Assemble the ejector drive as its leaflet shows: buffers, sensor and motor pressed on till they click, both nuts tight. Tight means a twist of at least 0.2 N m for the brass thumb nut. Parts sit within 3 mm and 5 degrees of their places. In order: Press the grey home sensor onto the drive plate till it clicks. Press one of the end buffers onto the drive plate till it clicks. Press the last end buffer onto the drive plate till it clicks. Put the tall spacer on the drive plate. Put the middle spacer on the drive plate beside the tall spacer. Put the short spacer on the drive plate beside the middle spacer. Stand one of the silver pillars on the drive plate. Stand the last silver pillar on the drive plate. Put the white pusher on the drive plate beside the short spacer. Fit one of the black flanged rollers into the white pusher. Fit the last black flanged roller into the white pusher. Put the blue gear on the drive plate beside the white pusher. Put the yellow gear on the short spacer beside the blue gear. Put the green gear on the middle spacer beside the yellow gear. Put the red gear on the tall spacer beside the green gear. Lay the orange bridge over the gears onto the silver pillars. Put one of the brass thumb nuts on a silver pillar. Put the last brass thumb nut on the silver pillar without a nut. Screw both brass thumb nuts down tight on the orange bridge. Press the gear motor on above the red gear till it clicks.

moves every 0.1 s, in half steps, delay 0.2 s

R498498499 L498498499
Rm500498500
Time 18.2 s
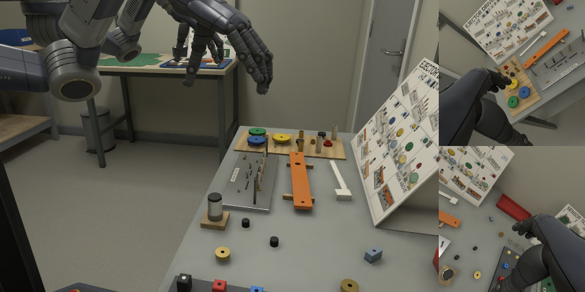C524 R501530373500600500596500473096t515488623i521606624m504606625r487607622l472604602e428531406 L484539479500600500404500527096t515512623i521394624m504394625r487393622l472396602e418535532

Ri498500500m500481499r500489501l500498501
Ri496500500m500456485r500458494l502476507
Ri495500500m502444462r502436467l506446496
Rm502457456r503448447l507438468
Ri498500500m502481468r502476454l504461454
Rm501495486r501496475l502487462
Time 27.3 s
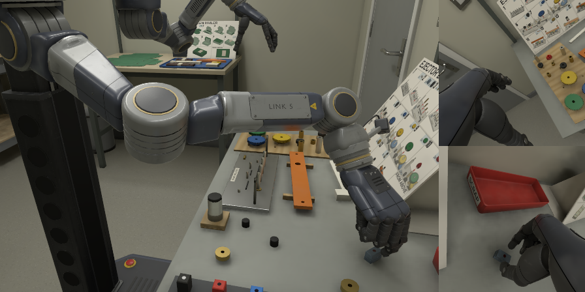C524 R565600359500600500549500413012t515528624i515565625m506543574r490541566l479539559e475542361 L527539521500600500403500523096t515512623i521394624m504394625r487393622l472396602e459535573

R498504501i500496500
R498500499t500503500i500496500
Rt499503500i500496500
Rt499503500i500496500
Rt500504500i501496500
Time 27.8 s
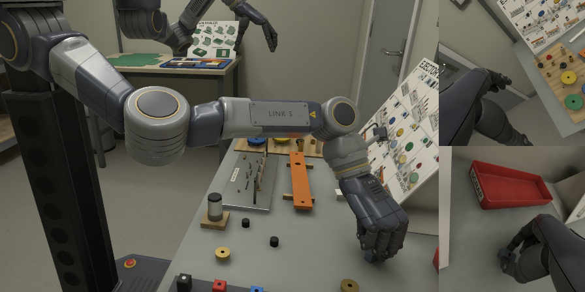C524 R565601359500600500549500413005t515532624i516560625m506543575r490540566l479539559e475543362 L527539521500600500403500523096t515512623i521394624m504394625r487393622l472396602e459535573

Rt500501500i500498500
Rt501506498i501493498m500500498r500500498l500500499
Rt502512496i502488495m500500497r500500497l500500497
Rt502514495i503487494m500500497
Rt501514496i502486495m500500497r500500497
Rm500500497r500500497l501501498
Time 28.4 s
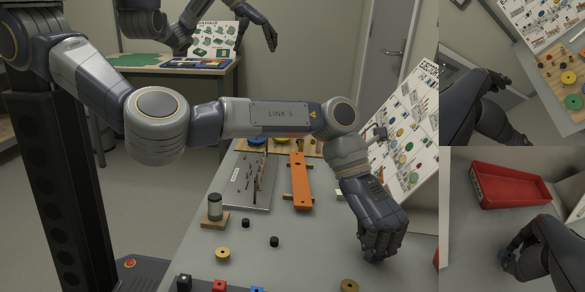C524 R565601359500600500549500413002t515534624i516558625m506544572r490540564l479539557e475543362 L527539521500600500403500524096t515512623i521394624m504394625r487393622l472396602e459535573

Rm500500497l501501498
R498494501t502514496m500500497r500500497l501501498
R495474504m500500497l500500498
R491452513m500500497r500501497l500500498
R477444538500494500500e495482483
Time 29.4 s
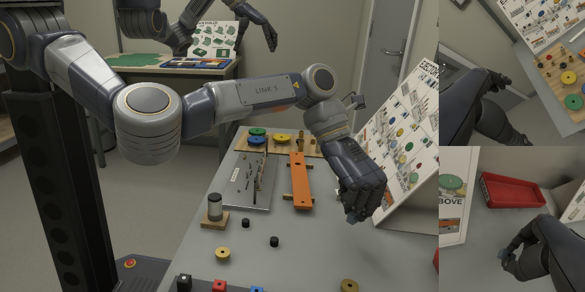C524 R555588378501600499558499419002t515534624i516558625m507544564r490541557l479541552e472541357 L527539521500600500403500523096t515512623i521394624m504394625r487393622l472396602e459535573

R446494601501474502500e503510512
R446492601501472502500e506508515
R448492600502472501500e510508520
R447494598502472501500e513506523
R447492598500472500500e519502530
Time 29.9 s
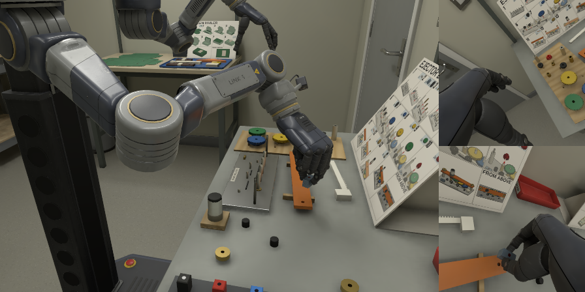C524 R541586406500600500577500436002t515534624i516558625m507545564r490542556l478541551e473544360 L527539521500600500403500524096t515512623i521394624m504394625r487393622l472396602e459535573

R447492598500472500500e521502536
R447492598500474500500e525500543
R447492598501476502500
R447494598501476502500
R448500594500480500500
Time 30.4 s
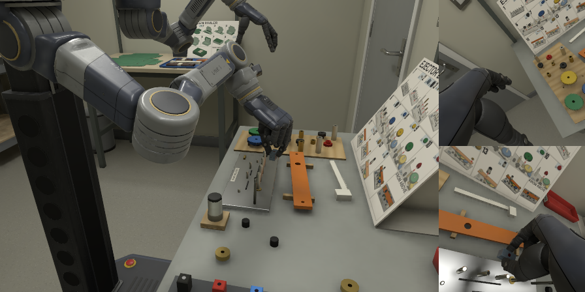C524 R527584434500600500591500458002t515534624i516558625m507545564r490542556l478541551e480545371 L527539521500600500403500524096t515512623i521394624m504394625r487393622l472396602e459535573

R455522582502484499500e514510556
R464544564502488499500e506514542
R479550537
R491546513500498500500
R496528501
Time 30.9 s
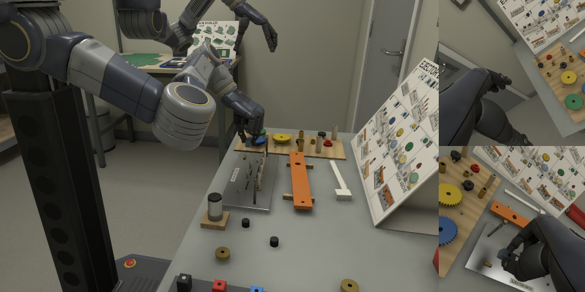C524 R516591454501600500596499470002t515534624i516558625m507545564r490542556l478541551e482548384 L527539521500600500403500523096t515512623i521394624m504394625r487393622l472396602e460535573

R498508499
hold
hold
R497500497500498500500
R495502495500496500500
R495504495502496499500
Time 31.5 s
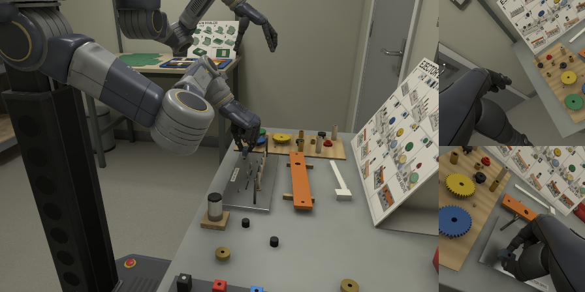C524 R516596455500600500596500471002t515534624i516558625m507545564r490542556l478541551e482550384 L527539521500600500403500524096t515512623i521394624m504394625r487393622l472396602e460535573

R495506497
R497508497500498500500
R498510499
R498508499
hold
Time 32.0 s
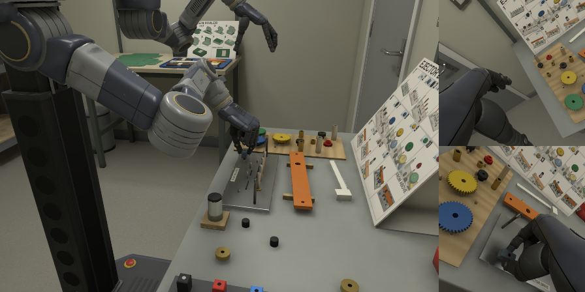C524 R516598454500600500596500474002t515534624i516558625m507545564r490542556l478541551e481551383 L527539521500600500403500524096t515512623i521394624m504394625r487393622l472396602e460535573

R499500498
hold
R498500499
hold
hold
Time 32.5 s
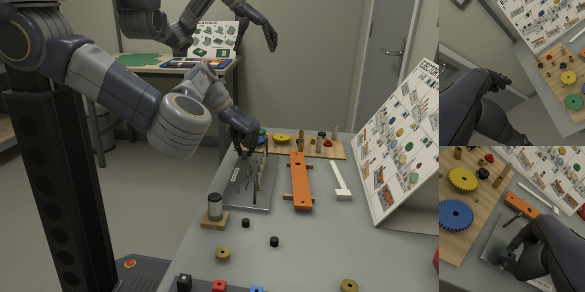C524 R516599454500600500596500474002t515534624i516558625m507545564r490542556l478541551e480551383 L527539521500600500403500524096t515512623i521394624m504394625r487393622l472396602e460535573

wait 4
R498502499t503523491i504478490r500501500
R498506499t505535483i507467482
R496508499t505536481i507465480l500501500
R496512499t505537481i506465479
R496518499m500500499
R495522497r500501499
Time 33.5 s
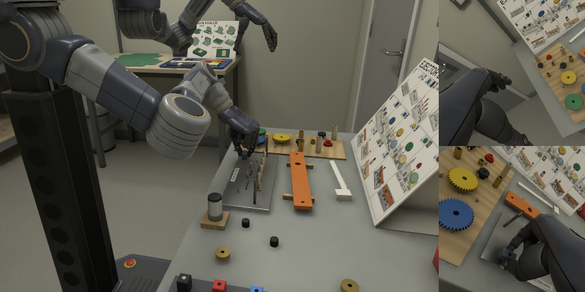C524 R515599454501600500596499474001t515536624i516557625m507545564r490543556l478542551e480552383 L526539521500600500403500524096t515512623i521394624m504394625r487393622l472396602e460535572

R495522497
R495522497
hold
hold
R495512497
R497504497
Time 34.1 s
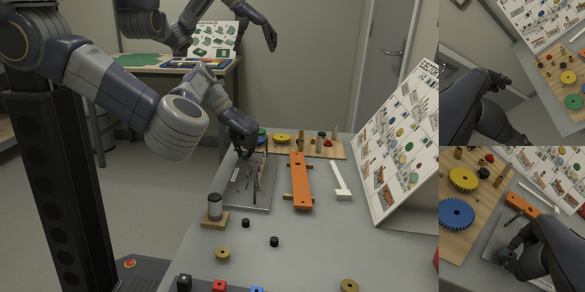C524 R515600454502600501596499474000t514536624i516557625m507545563r490543556l478542551e480552383 L526539521500600500403500524096t515512623i521394624m504394625r487393622l472396602e460535572

R499498498e504492501 L499498498
R497494497
R497494497
hold
R498494499
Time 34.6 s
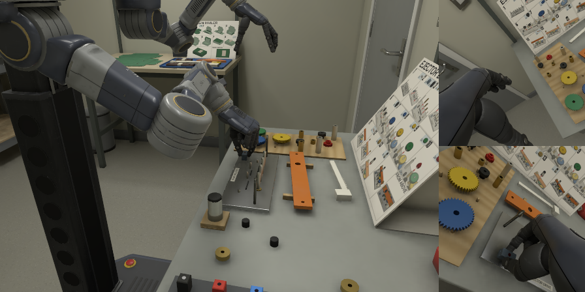C524 R515599454500600500596500474001t515535624i517557625m507545563r490543556l478542551e480551383 L527539521500600500403500523096t515512623i521394624m504394625r487393622l472396602e460535572

hold
Rt504528487i505472486
R498496499t501510497i501490497
R498498499t500499500i500501500
Rt500498500i500502500
Rt500497500i500503500
Rt500497500i500503500
R499494496t500495500i499506500m500499505r500498503l501498503
R498472492t500496500i499504500m500499504r500499503l500499503
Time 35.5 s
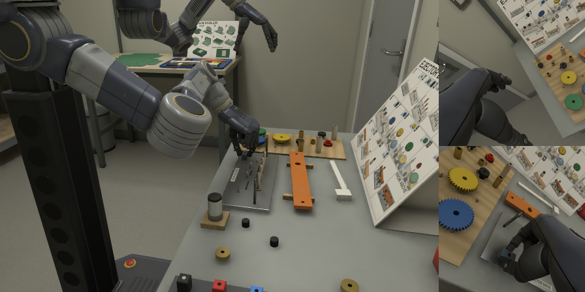C524 R515599454500600500596500474007t515531624i516561626m507545563r490543556l478542551e480551383 L527539521500600500403500524096t515512623i521394624m504394625r487393622l472396602e460535572

R496452485500498500500i499503500m500499508r500498507l501498505
R496446455498490501500t500497500i499503500m500500505r500499503l500499503e499474452
R493450423496478501500i500503500r500500502l500500502e484470413
R490466399496466501500m500500502r500500502l500500502e456474384
R489482389494460502500m499500502e432474370
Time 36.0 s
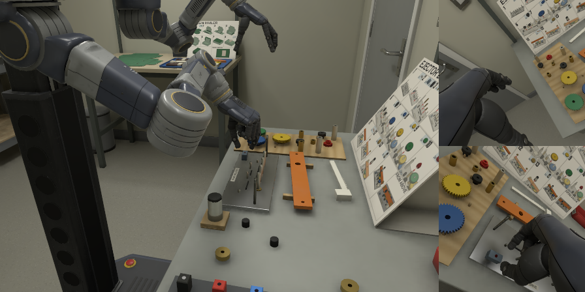C524 R515589447500600499598500479013t515527624i515567626m507543570r490541562l478540556e479546372 L527539521500600500403500524096t515512623i521394624m504394625r487393622l472396602e460535573

R488490387492454500500m499500502e409472372
R489492389492450500500m500500502r500500502l500500502e393466379
R489492389494450500500m500500502e380456393
R490492386493452498500e374448409
R490494384493454498500r500499501l501499501e376444429
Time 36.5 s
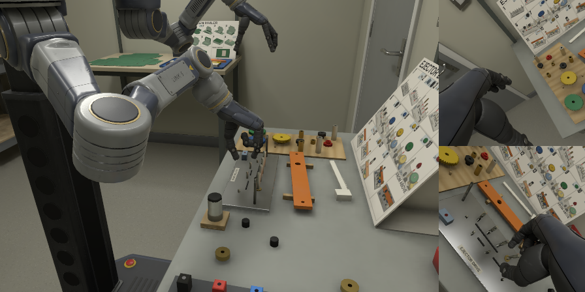C524 R512584414502600492597500526015t514526624i515568626m506543573r490541565l478540559e453537338 L527539521500600500403500523096t515512623i521394624m504394625r487393622l472396602e459535572

R489500389495458497500e386446451
R493520402497466497500
R495542423497476497500
R495552454498488499500
R497548482
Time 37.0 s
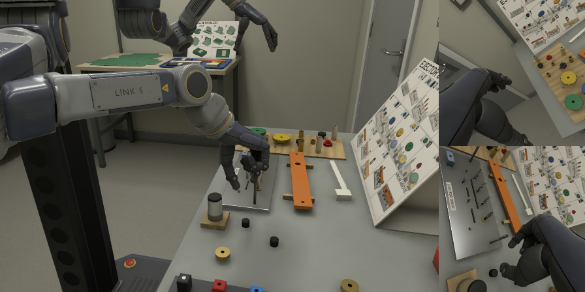C524 R511587388507599490583500556015t514526624i515568626m506543574r490540566l479539560e426527327 L527539521500600500403500524096t515512623i521394624m504394625r487393622l472396602e460535572

R498528499
R498508501
hold
hold
R498498501500498500500
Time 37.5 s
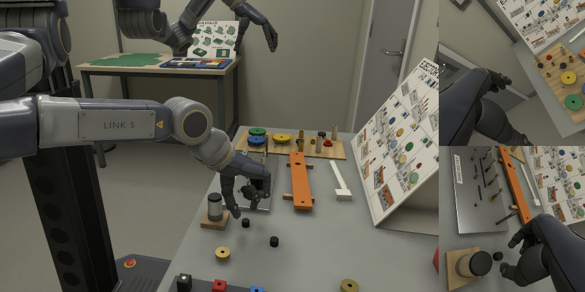C524 R510595383508599489581500559015t514526624i515568626m506543574r490540566l479539560e424530327 L527539521500600500403500524096t515512623i521394624m504394625r487393622l472396602e460535572

R498502501
R501516502
R501530504t501503500i500496500
R501530504498500499500i500495499l500500499
R499524502i499496500e507508502
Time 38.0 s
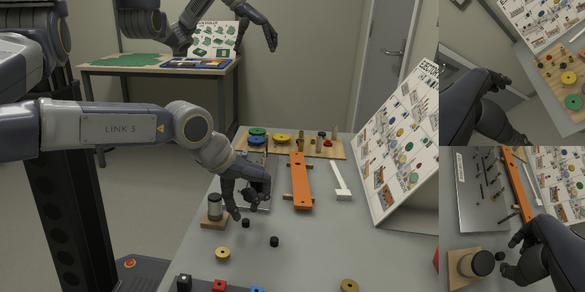C524 R511599384508599489581500559015t515526624i515568626m506543574r490540566l479539560e425533328 L527539521500600500403500524096t515512623i521394624m504394625r487393622l472396602e460535572

R498514501t500504500i500495500e504502501
hold
Rt500504500i501494500
Rt500504500i501494500
Ri501494500
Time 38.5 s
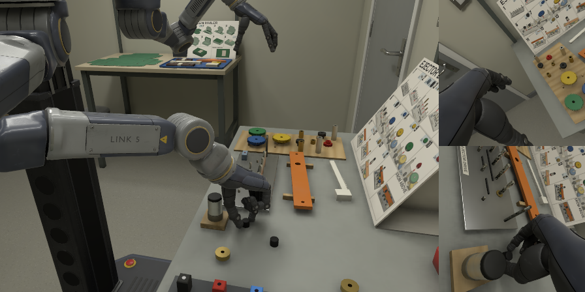C524 R511602384508599488580500559006t515531624i516560626m506543574r490540566l479539559e425534328 L527539521500600500403500523096t515512623i521394624m504394625r487393622l472396602e460535572

Rt500502499i500496498
R498496499t501507498i501493497m500500498r500500498l500501499
R498472499t501510497i501491496m500500497r500500497l501500497
R498442501l501501497
R500416506500496500500t501511497i501491497m500500497r500500497
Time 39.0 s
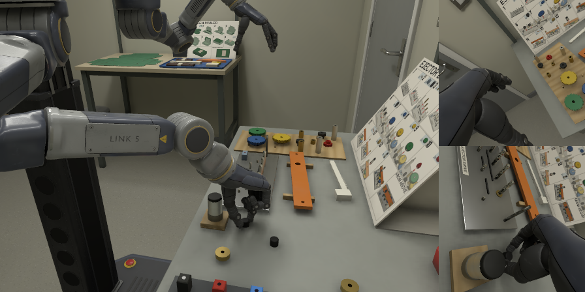C524 R511600384508599488581500559004t515532624i516558625m506544573r490540564l479539558e425533328 L527539521500600500403500524096t515512623i521394624m504394625r487393622l472396602e460535572

R501404516500494500500m500500497r500500497l501500498e514442492
R507426546501486502500m500500497l500500498e539458499
R514460577501478502500m500500497r500500497l500500498e570480511
R518492599500470500500e587498521
R519512609502464499500m500500497r500501497l500501498e594510531
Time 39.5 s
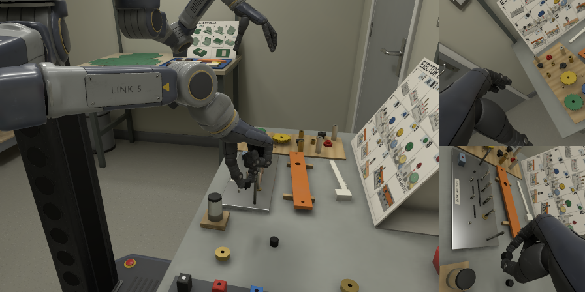C524 R513581397509599489572501570004t515532624i516558625m506544568r490540560l479540554e434522327 L527539521500600500403500523096t515512623i521394624m504394625r487393622l472396602e460535572

R518520613502460499500
R518522613500460500500m500500497l500501498
R518522613499460498500e592524559
R519522611501462498500m500500497r500501499l500501499e586520567
R518526607502466499500e580522575
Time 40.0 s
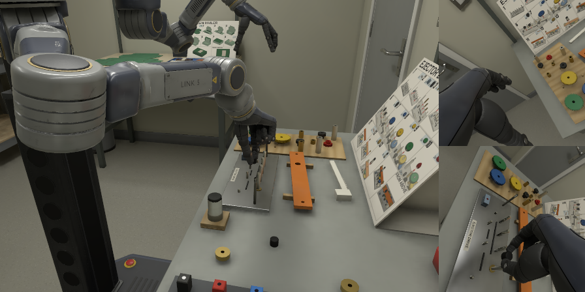C524 R519586428513599494541501591004t515532624i516558625m506544565r490541557l478541552e460526340 L527539521500600500403500523096t515512623i521394624m504394625r487393622l472396602e460535573

R516530599502472499500e567524574
R510536572501482498500m500501499r499501499
R505536538499492498500
R499522513
R498506501502500499500
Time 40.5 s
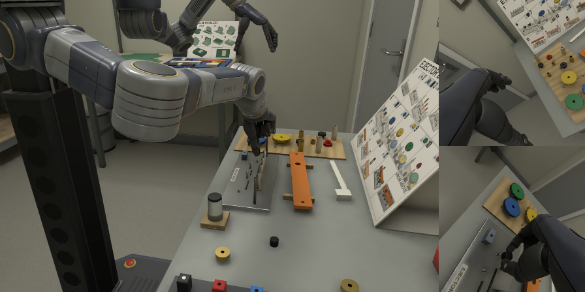C524 R523595448513599496523501597004t515532624i516558625m506545562r490542556l478542551e476532357 L527539521500600500403500523096t515512623i521394624m504394625r487393622l472396602e459535572

hold
hold
hold
hold
hold
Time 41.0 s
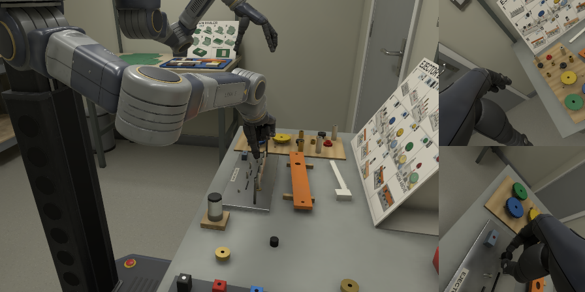C524 R523596449513599497523500597005t515532624i516558625m506545562r490542556l478542551e476533357 L527539521500600500403500523096t515512623i521394624m504394625r487393622l472396602e459535572

R499496498
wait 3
R498500499
R497504497
R497508497
R498508499
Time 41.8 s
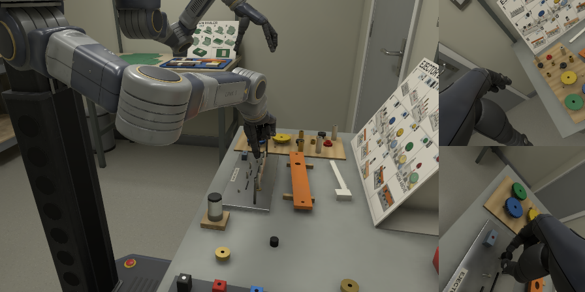C524 R523596448513599497523500597005t515532624i516558625m506545562r490542556l478542551e476533357 L527539521500600500403500524096t515512623i521394624m504394625r487393622l472396602e459535572

R498508499
R498508499
R498508499
R498508499
R498506499t501505499i501496499
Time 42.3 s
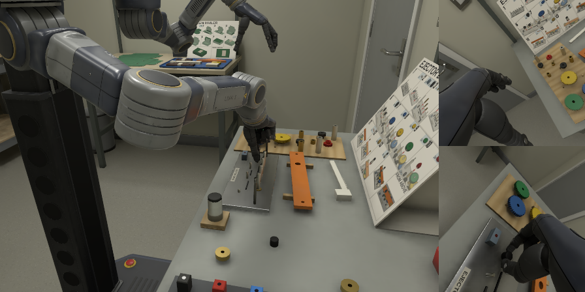C524 R523599448513599497523500597005t515532624i516558625m506545562r490542556l478542551e475535357 L527539521500600500403500524096t515512623i521394624m504394625r487393622l472396602e459535572

R498504499t500499500i500499500
Rt500498500i500501500
Rt500497500i499502500
Rt500496500i499504500
hold
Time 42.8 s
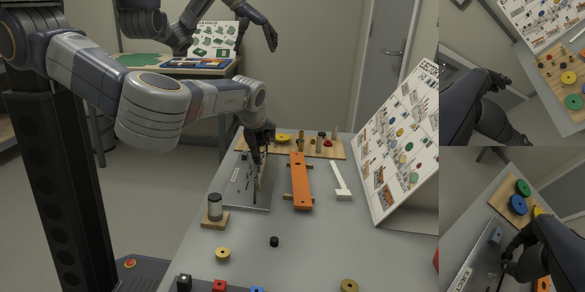C524 R523600448513599497523500597008t515530624i516560626m506545562r490542556l478542551e475536357 L527539521500600500403500524096t515512623i521394624m504394625r487393622l472396602e459535572

Rt500499500i500505500m500500502r500499502l500499501
Rm500499505r500499504
Rm500497506l501498505
Rm500500505r500499507l501499504
R498496499t500499500m500500503
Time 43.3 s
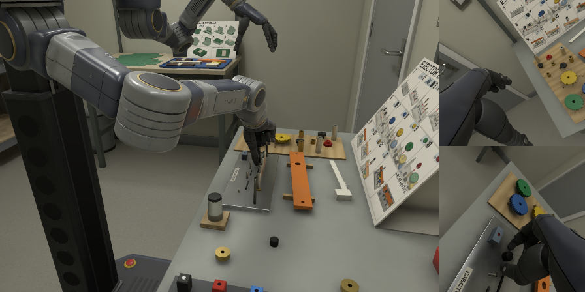C524 R523600448513599497523500597012t515528624i515565626m506544565r490541559l478541552e475536357 L527539521500600500403500524096t515512623i521394624m504394625r487393622l472396602e459535572

R498492499m500500502l500500502
R498486499m500500502r500500502l500500502
R499480496m500500502r500500502
R497480490m500500502l500500502
R495486483m500500502
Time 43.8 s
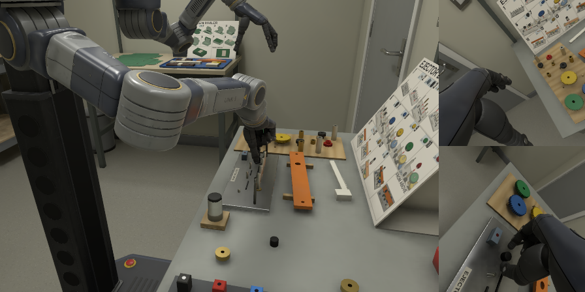C524 R523597448513599497523500597013t515527624i515566626m507543570r490540565l478540558e475534357 L527539521500600500403500524096t515512623i521394624m504394625r487393622l472396602e459535572

R495492476m500500502e492492486
R496496478m500500502
R496500487m500500502
R496506495
R497508497
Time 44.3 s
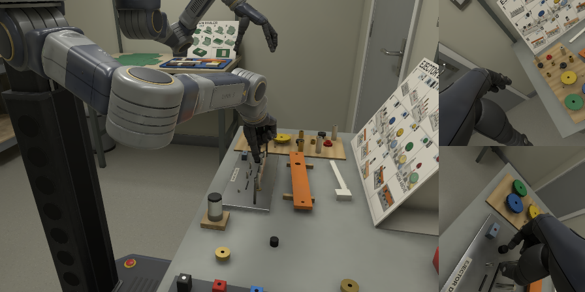C524 R523595443514599497523500597013t515527624i515566626m507543573r490540566l478540559e473533353 L527539521500600500403500524096t515512623i521394624m504394625r487393622l472396602e460535573

R497510497
R496512495l501499501
R496518493
R496524493
R498528492
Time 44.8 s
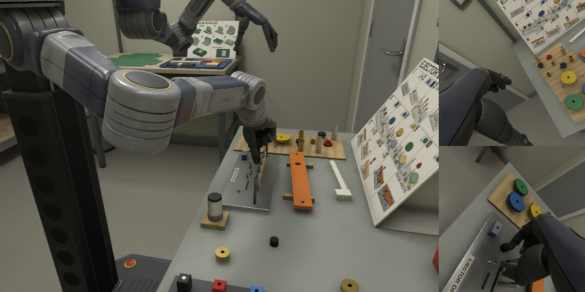C524 R522597444514599498523499597013t515527624i515566625m507543574r490540566l479539560e472535353 L526539521500600500403500523096t515512623i521394624m504394625r487393622l472396602e460535573

R497530490i500501500
R497532488
Ri500502501
hold
Ri500502502
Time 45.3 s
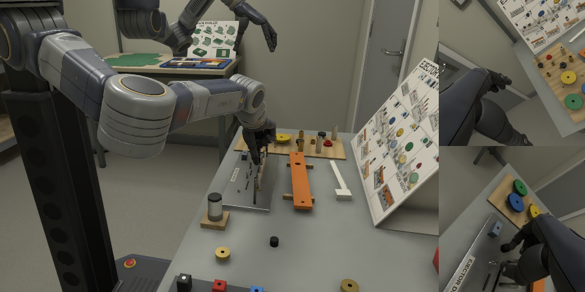C524 R522597444515599500523496597012t515527624i515565624m507543574r490540566l479539560e471536353 L526539521500600500403500524096t515512623i521394624m504394625r487393622l472396602e460535572

hold
R495524491i500503502
R496514493
R499504496
R499494498e509482504
R499478496
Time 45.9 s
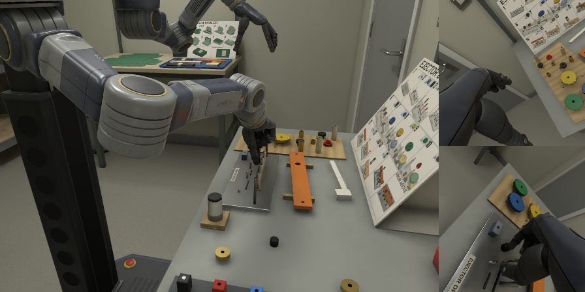C524 R522597443514599498523498597013t515527624i515567626m507543574r490540566l479539560e472535353 L527539521500600500403500524096t515512623i521394624m504394625r487393622l472396602e460535572

R497456488
R496448464500508500500t500498500i500501499
R498452428501524502500i500500499e461468451
R499462402501540504500e446468443
R500476392502550506500e435472441
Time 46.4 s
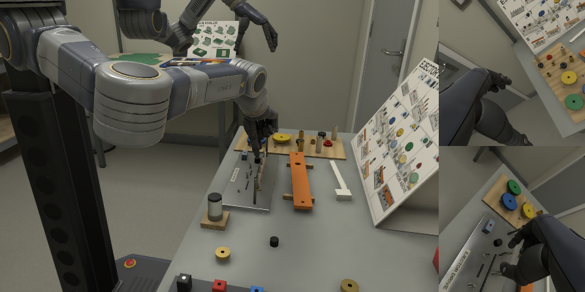C524 R523586432512599496535500594015t515526624i515568625m507543574r490540566l479539560e468528346 L527539521500600500403500523096t515512623i521394624m504394625r487393622l472396602e460535573

R500488390504558507500e431482449
R500494390504564507500e429486454
R499496388504566505500e428490460
R499496388505566505500e431496468
R499500388505564505500e434498473
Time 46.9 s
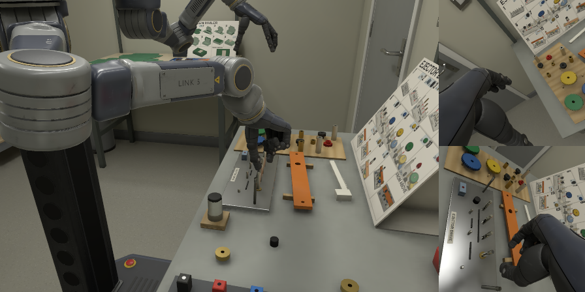C524 R523583404504600495577500563016t515525624i515568625m507543574r490540566l479539560e448523332 L527539521500600500403500524096t515512623i521394624m504394625r487393622l472396602e459535572

R499506388505560503500e441504482
R501520394505552503500e446514486
R499536402504542501500e454520492
R498546426502526499500e466526497
R499548461500510500500
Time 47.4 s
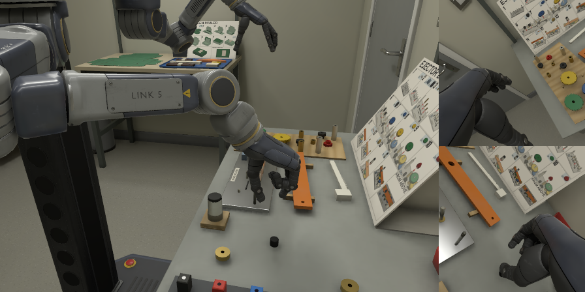C524 R523587374500600500599500515016t515525624i515568625m507543574r490540566l479539560e431526327 L527539521500600500403500524096t515512623i521394624m504394625r487393622l472396602e460535573

R499538488
hold
R498502501
hold
hold
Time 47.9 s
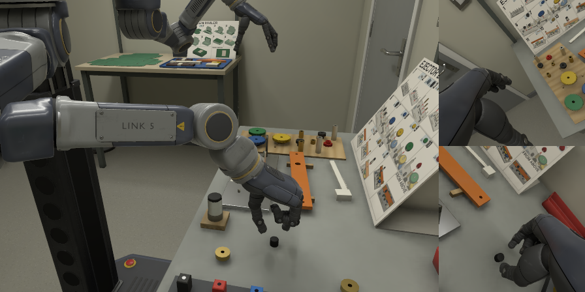C524 R523595369500600500599500511016t515525624i515568625m507543574r490540566l479539560e429530328 L527539521500600500403500524096t515512623i521394624m504394625r487393622l472396602e460535573

R498516501
R501534502t501504500i500497500
R501534502i500497499r500500499l500500499
R500524500t500503500i500498500l500501500
R498514501t500502500i500497500
Rt500506499i500494499m500500498r500500498l500501498
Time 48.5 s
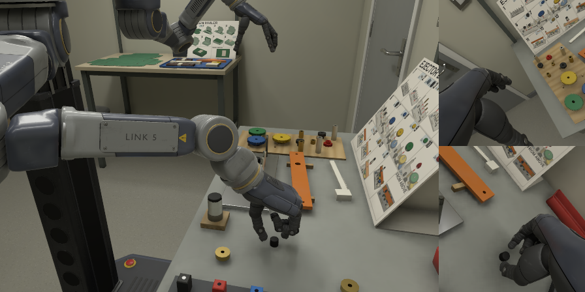C524 R523602369500600500599500511011t515529624i515565625m507543574r490540566l479539559e429535329 L527539521500600500403500524096t515512623i521394624m504394625r487393622l472396602e460535573

Rt500501500i500499500m499500500r500500501l501500500
Rt500505499i500496499m500500499r500500499l500500499
R498498499500502500500t500502501i500498501m500500501r500500501l500499501
R498500499i500498501
Rt500499500i500501500
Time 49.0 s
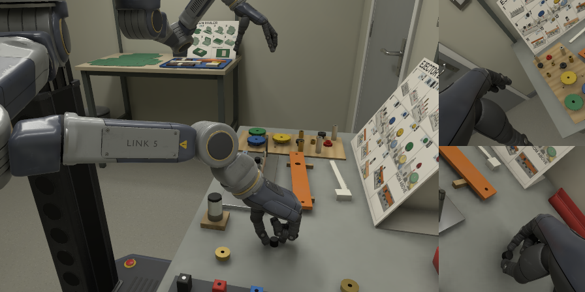C524 R523602370500600500599500511005t515532624i515562625m506543573r490540565l479539559e429535329 L527539521500600500403500524096t515512623i521394624m504394625r487393622l472396602e460535573

R498500501t500504498i500497498m500500499r500500499l501500499
Rt500508497i501493497m500500497r500500497l501500497
hold
Rt501507498i501493498m500500497r500500497
Rt501507498m500500497r500500497l501501497
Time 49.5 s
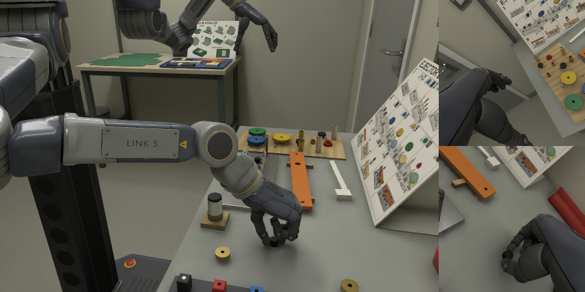C524 R523603369500600500599500510003t515534624i516561624m507543572r490540564l479539557e429536329 L527539521500600500403500524096t515512623i521394624m504394625r487393622l472396602e460535572

Rm500500497
Rm500500497r500500497
R498494501m500500497r500501497l500500498
R497470503e503478495
R495442510m500500497r500501498l500500498e502466491
